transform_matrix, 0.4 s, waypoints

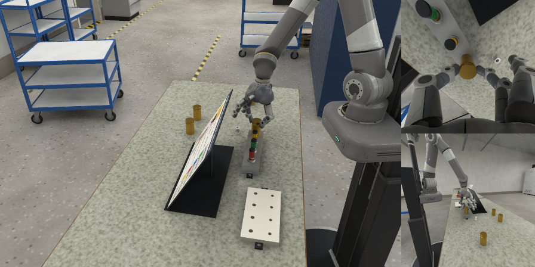R 373 -221 114, 5 -5 -100, 65 -76 7, 32, tips 0 -30 175, 30 96 176, 0 26 178, -30 96 176. Base. Camera 652 1032 854, -3 -84 -54, -100 5 -2
matrix: 0.759 0.649 0.048 0.373 0.651 -0.758 -0.053 -0.221 0.002 0.071 -0.997 0.114; gripper: 0.032; thumb: 0.000 -0.030 0.175; index: 0.030 0.096 0.176; middle: 0.000 0.026 0.178; ring: -0.030 0.096 0.176
base: 0.000 0.000 0.000

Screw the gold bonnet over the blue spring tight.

matrix: 0.788 0.613 0.046 0.372 0.615 -0.787 -0.055 -0.221 0.003 0.072 -0.997 0.115; gripper: 0.019; index: 0.030 0.095 0.176; middle: 0.000 0.025 0.178; ring: -0.030 0.095 0.176
base: 0.000 0.000 -0.001
